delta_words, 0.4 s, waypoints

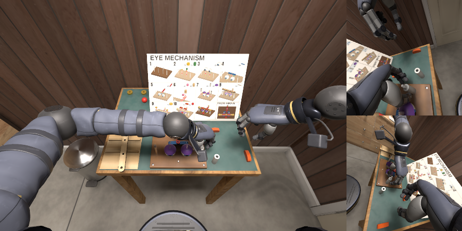R 249 439 263, 0 100 0, -87 0 50, 24, tips 15 28 124, 23 66 125, 6 68 125, -10 40 65, -21 39 59. L 109 543 269, 2 100 -4, -87 0 -49, 31, tips 15 -24 125, 24 -69 126, 6 -69 126, -10 -40 66, -21 -40 60. Base. Head 0 52. Camera 1473, 0 79 61, 100 0 0

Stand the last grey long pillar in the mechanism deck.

R right 0 tipaway 0 open 3t500498500i500502500m500499500r500500501l500500500 L up 12 tipaway 0 open 1t499499500i500500500m500500500r500500500l500500500 B500500500 E500500
